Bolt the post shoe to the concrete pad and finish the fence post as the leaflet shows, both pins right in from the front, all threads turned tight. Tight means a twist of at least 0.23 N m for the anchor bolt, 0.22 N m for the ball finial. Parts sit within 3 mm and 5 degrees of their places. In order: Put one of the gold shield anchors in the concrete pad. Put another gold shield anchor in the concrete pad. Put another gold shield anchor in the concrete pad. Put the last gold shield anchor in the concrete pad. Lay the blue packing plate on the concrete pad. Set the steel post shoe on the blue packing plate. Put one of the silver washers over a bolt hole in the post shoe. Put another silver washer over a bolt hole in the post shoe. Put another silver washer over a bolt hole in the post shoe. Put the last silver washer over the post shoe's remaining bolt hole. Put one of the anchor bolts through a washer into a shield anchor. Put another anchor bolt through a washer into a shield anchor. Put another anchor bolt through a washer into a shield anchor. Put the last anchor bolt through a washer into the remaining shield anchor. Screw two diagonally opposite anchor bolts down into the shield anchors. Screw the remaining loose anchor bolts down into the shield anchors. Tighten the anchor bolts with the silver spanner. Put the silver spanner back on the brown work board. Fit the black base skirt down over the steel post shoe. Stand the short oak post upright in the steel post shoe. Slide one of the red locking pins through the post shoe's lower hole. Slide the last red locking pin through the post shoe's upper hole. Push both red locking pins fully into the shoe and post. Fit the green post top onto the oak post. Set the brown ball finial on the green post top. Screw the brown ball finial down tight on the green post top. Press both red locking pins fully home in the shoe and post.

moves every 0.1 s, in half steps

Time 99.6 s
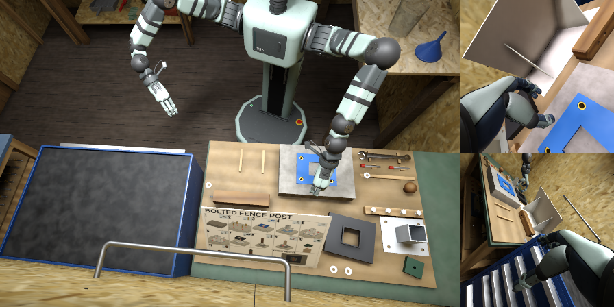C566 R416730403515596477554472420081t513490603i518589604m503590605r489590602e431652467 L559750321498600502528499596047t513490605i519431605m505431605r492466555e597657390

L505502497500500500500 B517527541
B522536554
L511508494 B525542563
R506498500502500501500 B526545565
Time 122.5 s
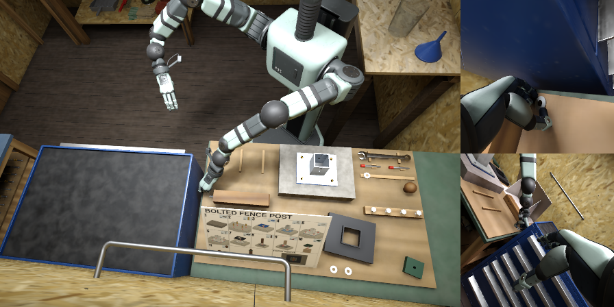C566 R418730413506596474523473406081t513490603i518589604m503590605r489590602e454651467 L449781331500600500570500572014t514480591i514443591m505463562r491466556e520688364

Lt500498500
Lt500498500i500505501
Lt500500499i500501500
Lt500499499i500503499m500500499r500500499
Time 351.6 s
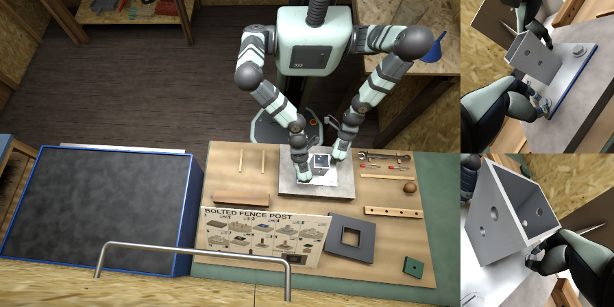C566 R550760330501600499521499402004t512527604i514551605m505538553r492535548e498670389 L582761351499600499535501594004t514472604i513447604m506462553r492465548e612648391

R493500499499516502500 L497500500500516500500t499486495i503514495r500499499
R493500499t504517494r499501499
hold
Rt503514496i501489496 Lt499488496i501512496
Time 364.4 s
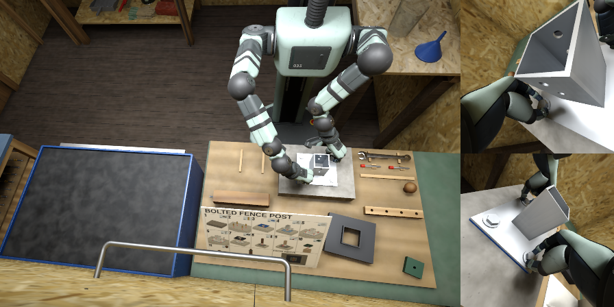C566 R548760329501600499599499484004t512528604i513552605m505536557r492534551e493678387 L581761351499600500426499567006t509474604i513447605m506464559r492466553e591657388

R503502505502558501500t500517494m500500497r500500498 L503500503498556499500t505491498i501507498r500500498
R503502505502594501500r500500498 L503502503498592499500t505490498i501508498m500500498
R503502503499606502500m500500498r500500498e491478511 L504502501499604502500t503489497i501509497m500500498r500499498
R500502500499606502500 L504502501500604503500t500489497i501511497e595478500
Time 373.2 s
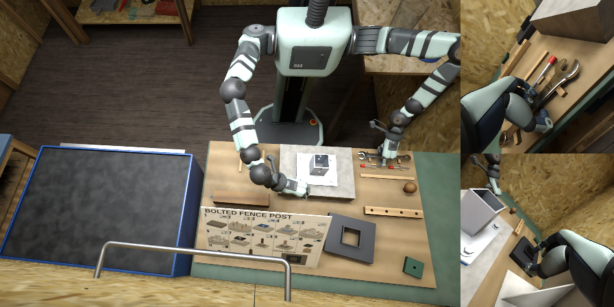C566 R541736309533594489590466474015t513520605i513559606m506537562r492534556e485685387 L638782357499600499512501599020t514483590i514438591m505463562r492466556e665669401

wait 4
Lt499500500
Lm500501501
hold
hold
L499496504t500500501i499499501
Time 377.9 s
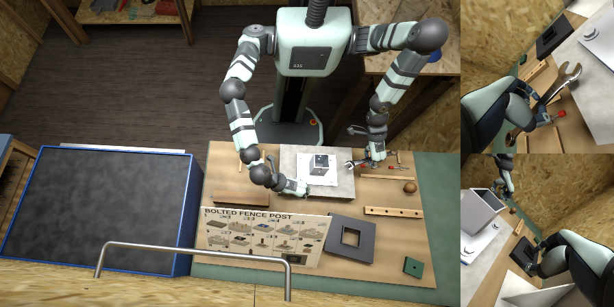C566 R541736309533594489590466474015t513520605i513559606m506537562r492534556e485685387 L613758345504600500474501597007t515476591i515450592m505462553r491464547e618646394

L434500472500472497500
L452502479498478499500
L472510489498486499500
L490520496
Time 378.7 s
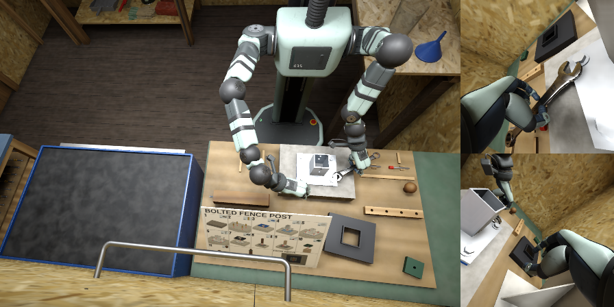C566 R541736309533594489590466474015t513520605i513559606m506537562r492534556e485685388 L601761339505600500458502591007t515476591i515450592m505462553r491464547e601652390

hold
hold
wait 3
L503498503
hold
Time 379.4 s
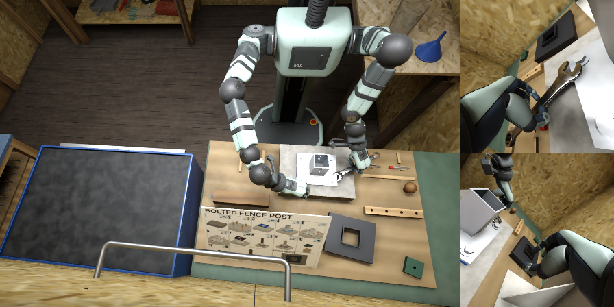C566 R541736309533594489590466474015t513520605i513559606m506537562r492534556e485685388 L602761340505600500458502591007t515476591i515450592m505462553r491464547e601652389

hold
hold
L500502500500502503500
L498504499498504506500
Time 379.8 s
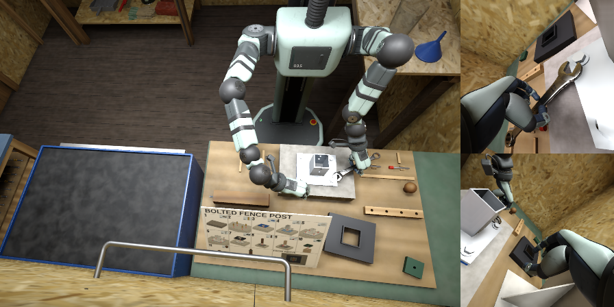C566 R541736309533594489590465474015t513520605i513559606m506537562r492534556e485685388 L602762339504600500459502591007t515476591i515450592m505462553r491464547e602652389

L497504497499504504500
L495500496
L493498496
L491498498
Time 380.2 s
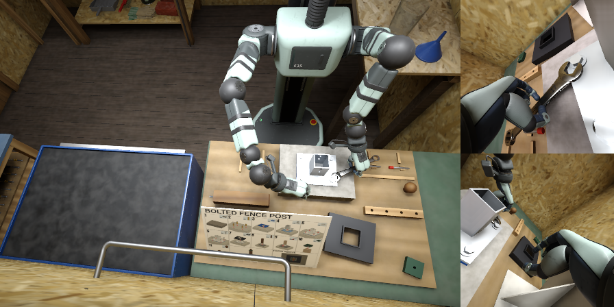C566 R541736309533594489590466474015t513520605i513559606m506537562r492534556e485685388 L601762338502600500460501592007t514476591i515450592m505462553r491464547e602652389

L494496498
hold
L502498501
hold
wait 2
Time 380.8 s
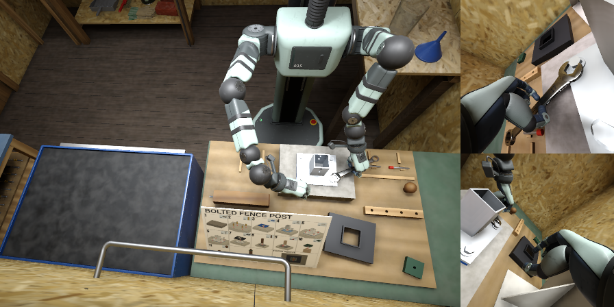C566 R541736309533594489590466474015t513520605i513559606m506537562r492534556e485685388 L600762338503600500460501592007t514476591i515450592m505462553r491464547e602653388

L497498500t501489495i502511494
L494498498t501487494i502513493
L493498496t502486493r500499500
L494498498i500513492
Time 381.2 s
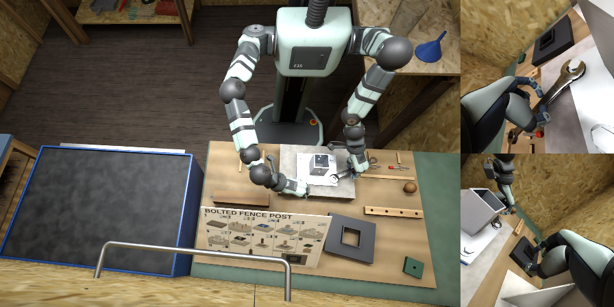C566 R541736309533594489590466474015t513520605i513559606m506537562r492534556e485685387 L599762337503600500460501592007t516476592i523450593m505462553r491464547e601653388

hold
L496498502
L500498500500508500500
L504498495499514502500
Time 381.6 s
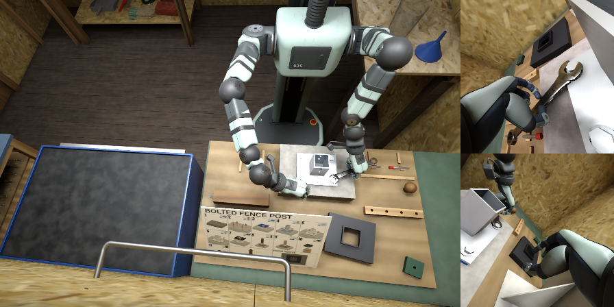C566 R541735309533594489590465474015t513520605i513559606m506537562r492534556e485685388 L598762336503600500463501593007t514475591i518450593m505462553r491463547e602653388

L506498490499518502500
L506498487500522500500
L506498484500526500500
L506496481500530500500
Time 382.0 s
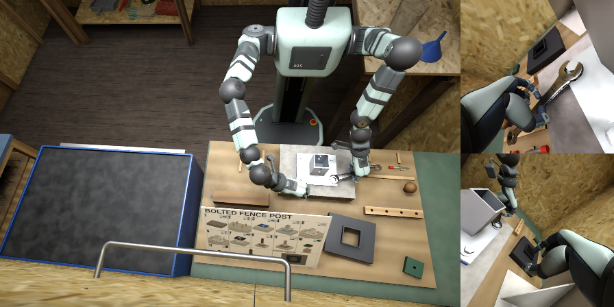C566 R541736309533594489590466474015t513520605i513559606m506537562r492534556e485685388 L600762332502600499480501598007t514475591i518450593m505462553r491463547e607653387

L506496481500532500500
L506498478499534502500t504486492
L503498479499532502500
L501498480500532500500
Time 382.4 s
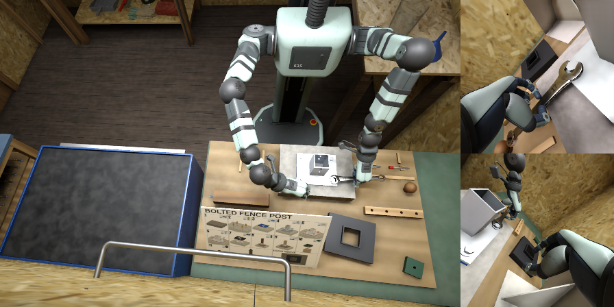C566 R541736309533594489590466474015t513520605i513559606m506537562r492534556e485685388 L600762327501600498505502600007t514475591i518450593m505462553r491463547e615654387

L500498479500532500500
L498498477498532499500
L496496478498532499500
L494496479499532502500
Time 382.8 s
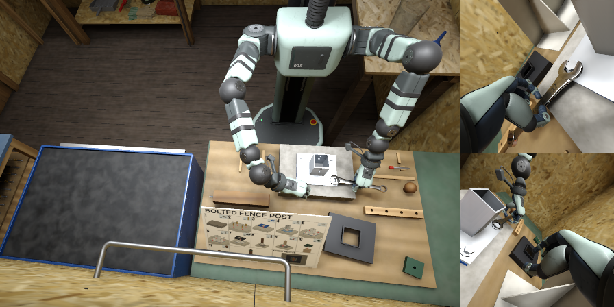C566 R541735309533594489590466474015t513520605i513559606m506537562r492534556e485685388 L600762322502600497529502596007t515476591i518450593m505462553r491463547e621656385

L491498479499534502500
L490498481500532500500
L490496484500524500500
L492496488500516500500
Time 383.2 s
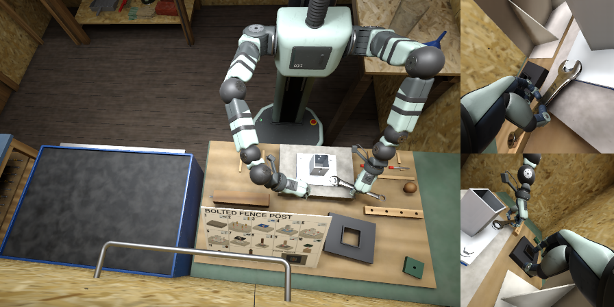C566 R541736309533594489590466474015t513520605i513559606m506537562r492534556e485685387 L599762318501600497548502588007t515476591i518450593m505462553r491463547e624659383

L492496491499516502500t504486493i500514491
L492496491499516502500
L492498493500510500500
Lt498490495i501507497
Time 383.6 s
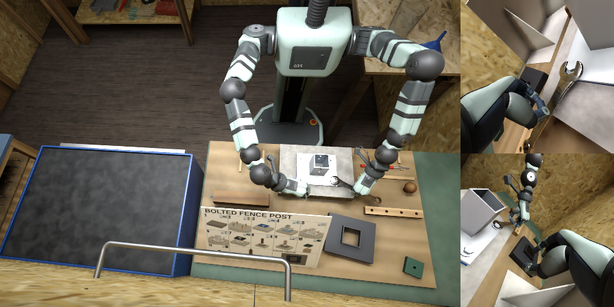C566 R541736309533594489590466474015t513520605i513559606m506537562r492534556e485685388 L597762316500600497556502583000t519468588i517459588m505462552r491463547e625661382

Lt498493497
Lt496503503i499498504m500501510r500503509
Lt497500502i499499503
Lt498497502
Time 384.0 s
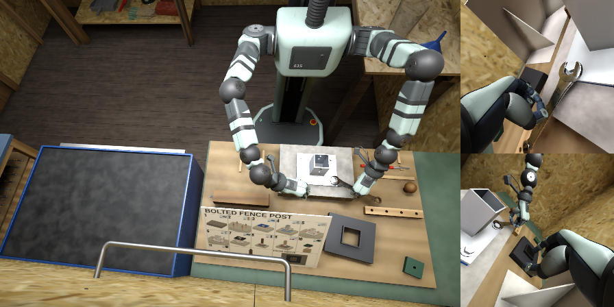C566 R541735309533594489590466474015t513520605i513559606m506537562r492534556e485685388 L597762316500600497556502583000t515469590i516457592m505464561r492467555e624661382

Lt499495500
Lt500497499
L500496503t500498498i500503498
L502488507503494508500t500503500i500498499
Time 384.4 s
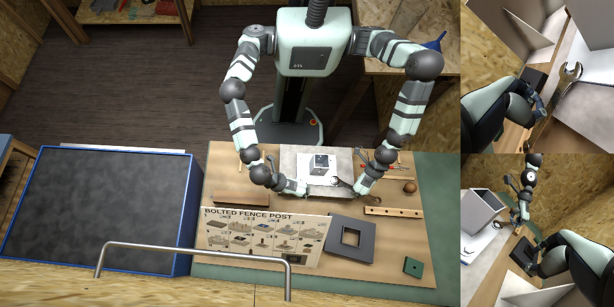C566 R541736309533594489590466474015t513520605i513559606m506537562r492534556e485685388 L597762316500600497555502584000t514467591i516457592m505463562r491466556e624661382

L505480510506488518500t500510501i499489500
L506474511507484522500t500514501i498482500
L506472511509484523500t499513500i498485500
L505488510507488519500
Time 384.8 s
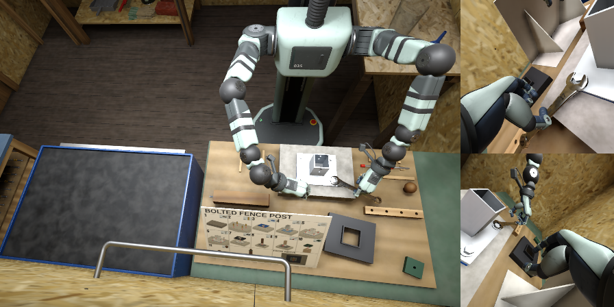C566 R541735309533594489590466474015t513520605i513559606m506537562r492534556e485685388 L598757318483599502544505589016t514481591i514440592m505463562r491466556e632660385

L505508507504492511500
L502510504502496504500
hold
hold
hold
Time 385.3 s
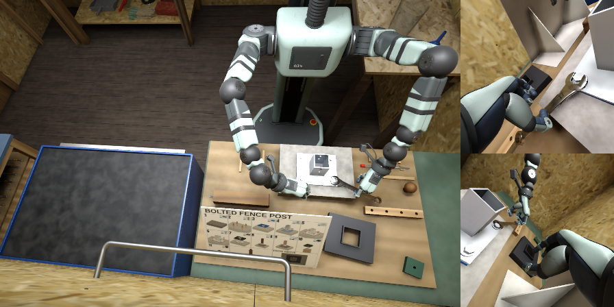C566 R541736309533594489590466474015t513520605i513559606m506537562r492534556e485685388 L598758319480598503542505591019t513483591i514439592m505463562r491466556e634661385

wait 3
L499498502
L497498500
hold
hold
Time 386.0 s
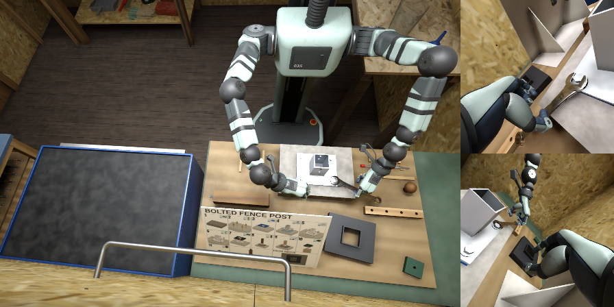C566 R541736309533594489590466474015t513520605i513559606m506537562r492534556e485685388 L598758319480598503542505591019t513483591i514439592m505463562r491466556e634661385

hold
L497516503500502500500
L497530503502502501500
L499528502
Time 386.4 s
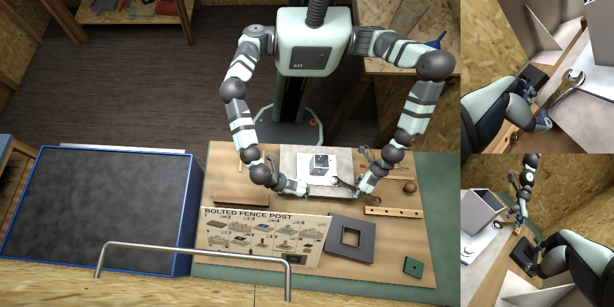C566 R541735309533594489590466474015t513520605i513559606m506537562r492534556e485685388 L598762319480598504543505590019t513483591i514439592m505463562r491466556e634664383

L500520500
L499516502
L497514503
L499508504
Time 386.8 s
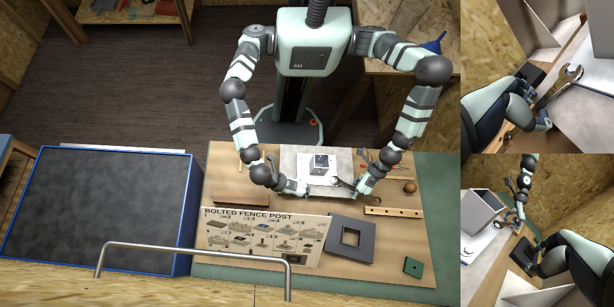C566 R541736309533594489590466474015t513520605i513559606m506537562r492534556e485685388 L598767319480598504543505590019t513483591i514439592m505463562r491466556e634667381

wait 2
Lt500498500i500502500
Lt501495500i501505500
hold
Li501505500
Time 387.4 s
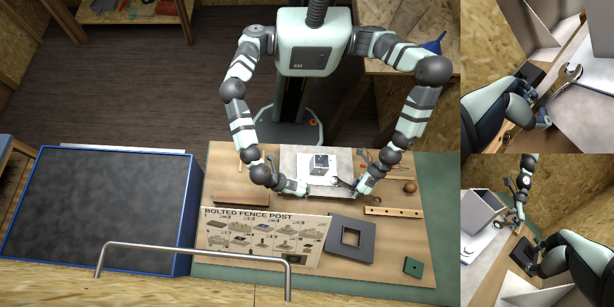C566 R541736309533594489590466474015t513520605i513559606m506537562r492534556e485685388 L598767319480598504543505590013t514479591i514443592m505463562r491466556e634667381

Li500505500
Lt500498499i500505500
Lt500498499i500505500
Lt500497500i500505500
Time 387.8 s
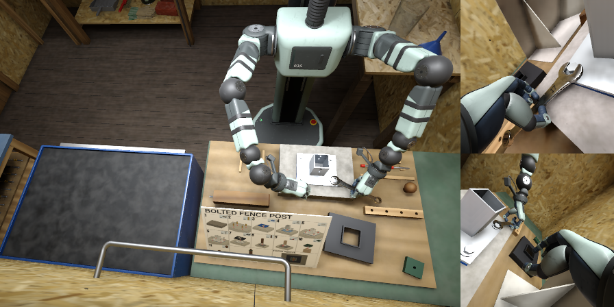C566 R541736309533594489590466474015t513520605i513559606m506537562r492534556e485685388 L598766319480598504543505590008t514477590i515448592m505463562r491466556e634667381

Lt500502500i501505500
Lt500500499i500501499
Lt500497498i500503498m500500499r500500499
Lt500495498i500502498m500500497r500500497
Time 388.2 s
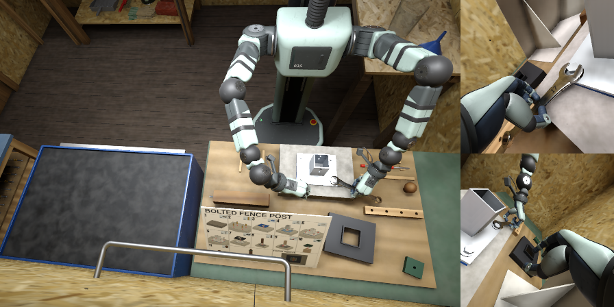C566 R541736309533594489590466474015t513520605i513559606m506537562r492534556e485685388 L598766319480598504543505590007t514477590i515450592m505463562r491466556e634667381

L499498502500502497500t501495498i501504498
L499494502498502493500t501495498i501506497m500500497r500500497
L499488502496500486500t501495498m500500497
L499484502494500482500t500494497i501508496r500500498
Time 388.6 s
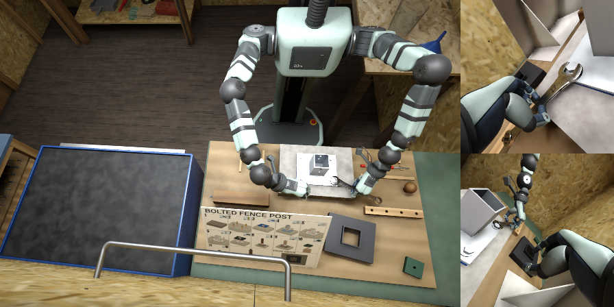C566 R541736309533594489590466474015t513520605i513559606m506537562r492534556e485685388 L598766319485599503544504590007t514476591i515450592m505463558r492466552e631665382

L497482503494500482500m500500497r500500498
L497482503493500483500
L499486502495500488500t501493497m500500498r500499498
L499492502498500493500m500500498r500499498
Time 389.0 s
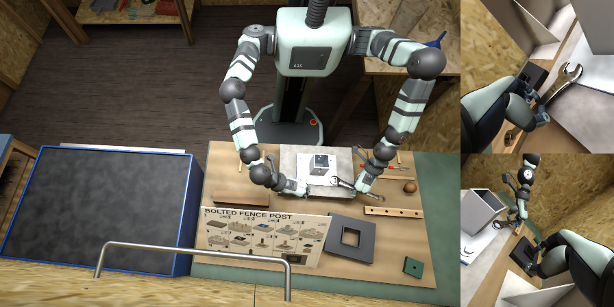C566 R541735309533594489590466474015t513520605i513559606m506537562r492534556e485685388 L598762318497600499544502590007t514476591i515450592m505463555r491466550e625660383

L500496503
hold
Li501507497m500499499r500499499
hold
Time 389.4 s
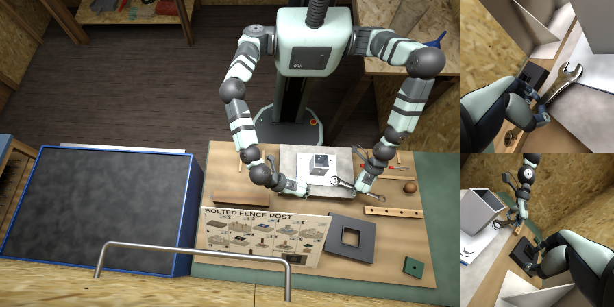C566 R541736309533594489590466474015t513520605i513559606m506537562r492534556e485685388 L598762318498600499544502590007t515476591i515450592m505463554r491465548e625660383

hold
L498498499498504499500t501490495i502510495
L497500497498506499500t501487493i502512493r500499499
L498500499500504500500t501486493i502513493
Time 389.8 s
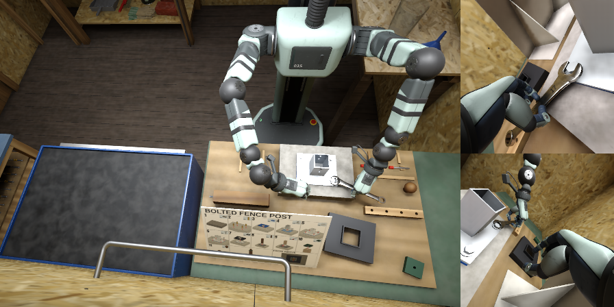C566 R541736309533594489590466474015t513520605i513559606m506537562r492534556e485685388 L598763318498600498547502588007t514476591i515450592m505462553r491464547e624660383

Li503513493
hold
hold
hold
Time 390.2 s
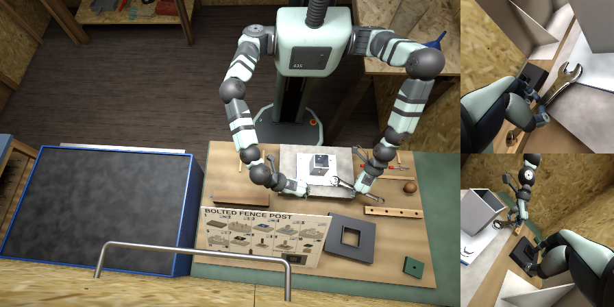C566 R541736309533594489590466474015t513520605i513559606m506537562r492534556e485685388 L598763318498600498547502588007t514476592i515450593m505462553r491464547e625660383

hold
L498498499500504500500
L497498497500508500500
hold
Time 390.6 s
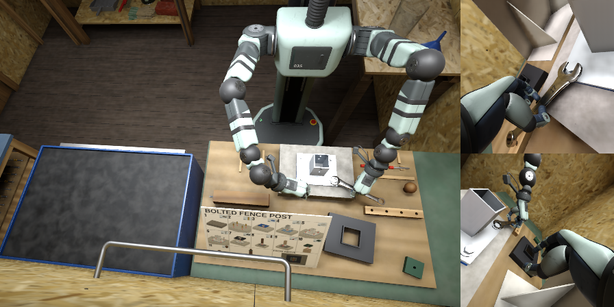C566 R541735309533594489590466474015t513520605i513559606m506537562r492534556e485685388 L598763317498600499550502587007t514476592i515450593m505462553r491464547e625661383

hold
hold
L497496497500504500500
L495496496500508500500
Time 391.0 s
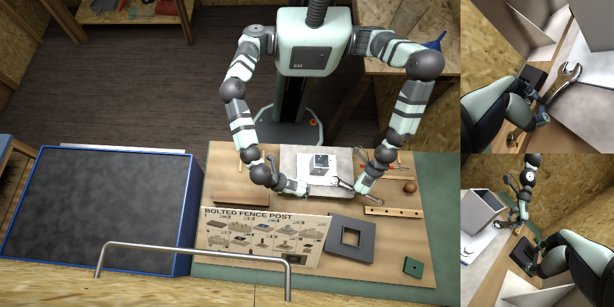C566 R541735309533594489590466474015t513520605i513559606m506537562r492534556e485685388 L597763317498600499552502586007t514476592i515451593m505462553r491464547e625661382

hold
hold
hold
L500496506498492499500
L502496510498482499500
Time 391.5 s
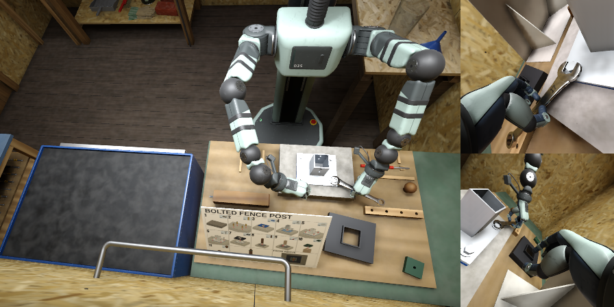C566 R541735309533594489590466474015t513520605i513559606m506537562r492534556e485685387 L597763317498600499552502585007t515476592i515451593m505462553r491464547e625661382

L502498510500486500500
hold
hold
hold
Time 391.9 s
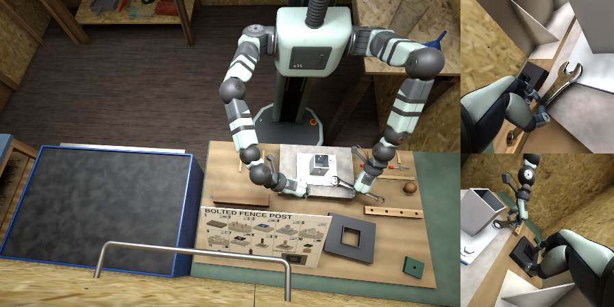C566 R541736309533594489590466474015t513520605i513559606m506537562r492534556e485685388 L598763318498600499545502589007t514476592i515450593m505462553r491464547e624660383

L502496501
L504496501
L504498501
L506498502
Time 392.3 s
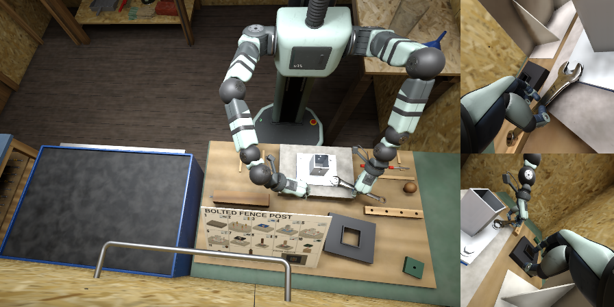C566 R541736309533594489590466474015t513520605i513559606m506537562r492534556e485685388 L599763318499600499545502589007t514476592i515450593m505462553r491464547e625660383

L507498501
L507498501
L510498501
L510496501t502485492
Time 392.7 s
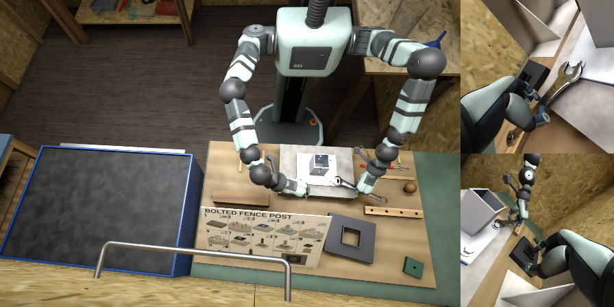C566 R541736309533594489590466474015t513520605i513559606m506537562r492534556e485685388 L600763318499600499546502589007t514476592i515450593m505462553r491464547e626660383

L511496499
L513498500
hold
L503498503
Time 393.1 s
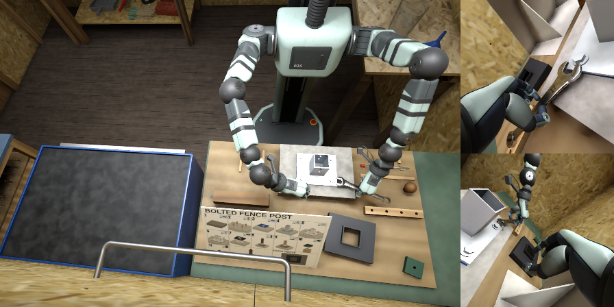C566 R541736309533594489590466474015t513520605i513559606m506537562r492534556e485685388 L603763317498600499545502589007t514476592i515450593m505462553r491464547e627661383

hold
hold
hold
R476498506 L498480509500498500500t502487493i502511494
R451498508 L500468518500494500500t502488493i502510494
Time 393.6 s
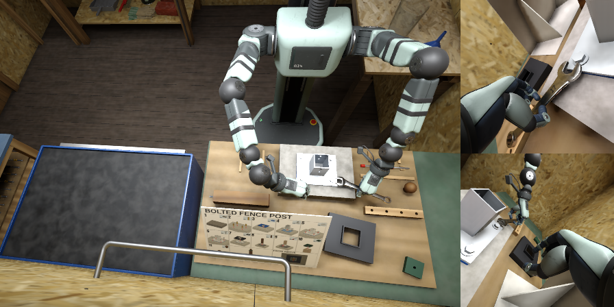C566 R539736309533594490590466474015t513520605i513559606m506537562r492534556e484685388 L603761318498600499545502589007t515476592i515450593m505462553r491464547e627659384

R430496511 L500472545498484499500t502489494i502509495
R423496513 L502484571500474497500t501490494
R434498509 L506492585500468497500t501490495i501508495
R454500508 L508496589500466497500t500491495
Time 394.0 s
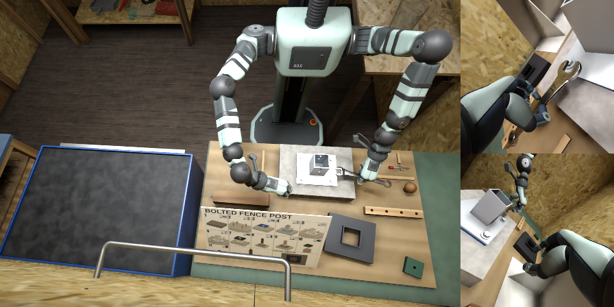C566 R524735311533594489590465474015t513520605i513559606m506537562r492534556e476685391 L604758331500600498528502596007t515475591i516450593m505462553r491464547e626650391

R478500504 L509498590500466497500
L510498586500468497500t500492496
R500498503 L508500573500474497500
L505504555500480497500
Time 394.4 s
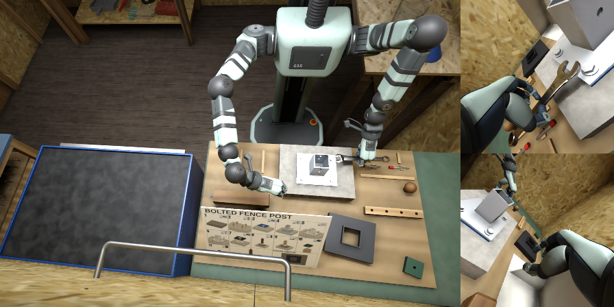C566 R521736312533594489590466474015t513520605i513559606m506537562r492534556e475685392 L606758349502600498505502600007t515475591i516450593m505462553r491464547e619644396

R500498503 L502514531501488498500
L501520514501494498500t501492496
L500514506
hold
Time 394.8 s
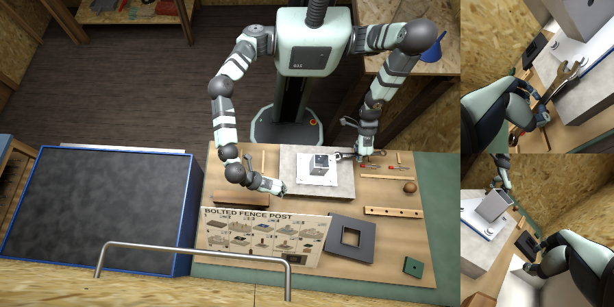C566 R521736311533594489590466474015t513520605i513559606m506537562r492534556e475685392 L606761353503600498499502600007t515475591i516450593m505462553r491464547e614645394

hold
L500498503
hold
hold
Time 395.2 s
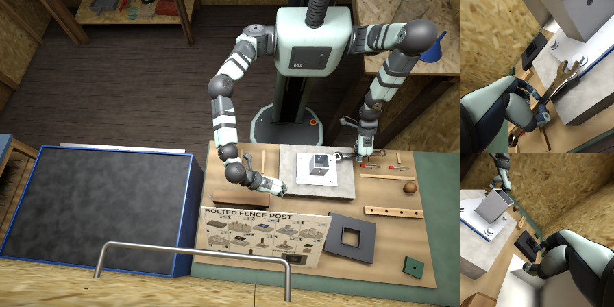C566 R521735312533594489590466474015t513520605i513559606m506537562r492534556e475685392 L606761353503600498499502600007t515475591i516450593m505462553r491464547e614645394

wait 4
R502498504
R503498503
hold
hold
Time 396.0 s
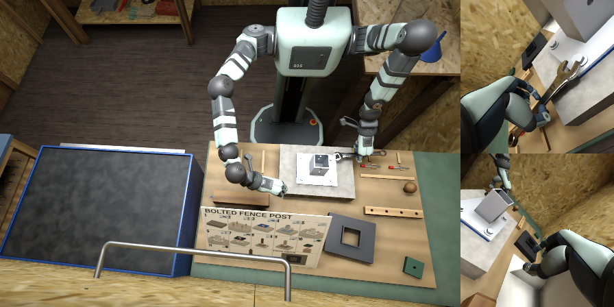C566 R521735311533594489590466474015t513520605i513559606m506537562r492534556e475685391 L606761353503600498499502600007t515475591i516450593m505462553r491464547e614645394

hold
L501502498498506499500
L501506496500510497500
L498506496500508497500
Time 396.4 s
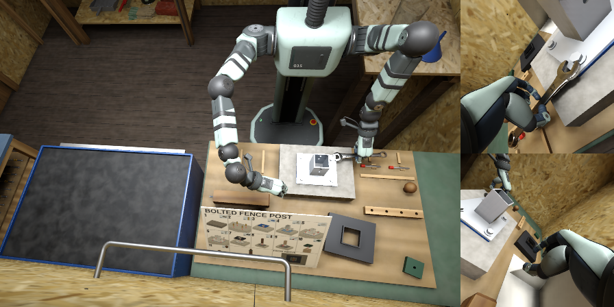C566 R521735312533594489590466474015t513520605i513559606m506537562r492534556e475685391 L606762352504600498503502600007t515475591i516450593m505462553r491464547e615646393

L494502498
L490498499
L490498499
L492498501
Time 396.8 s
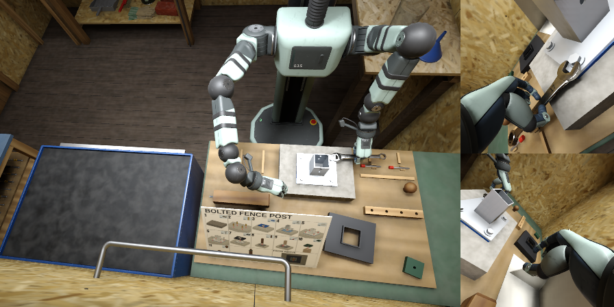C566 R521735312533594489590466474015t513520605i513559606m506537562r492534556e475685391 L605762351505600498505502600007t515475591i516450593m505462553r491464547e614647392

hold
hold
R499498504
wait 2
L502498504
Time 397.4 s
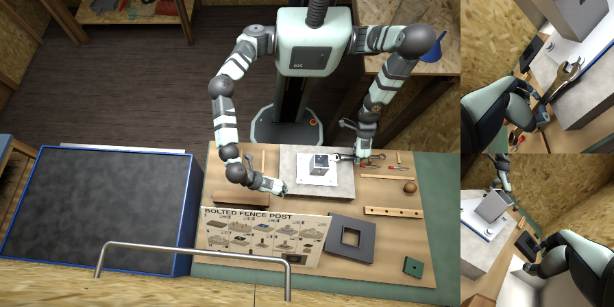C566 R521735312533594489590466474015t513520605i513559606m506537562r492534556e475685391 L605762351505600498505502600007t515475591i516450593m505462553r491464547e613647392

L507498504
hold
L499498502
L494498500
